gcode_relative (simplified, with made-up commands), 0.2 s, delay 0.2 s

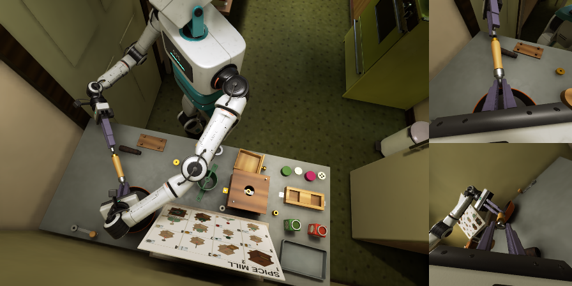R 535 44 960, 23 95 -22, 37 -30 -88, 30. L 580 223 913, -16 -65 -74, -97 23 0, 11. Base. Camera 408 559 1866, -25 -28 -93, -82 57 5

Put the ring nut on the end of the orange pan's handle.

T1 G91 G1 X0.6 Y1.0 Z-0.8 A0.8 B0.0 C0.0 S20.9
T2 G91 G1 X0.0 Y0.0 Z0.0 A0.0 B0.0 C0.0 S0.2
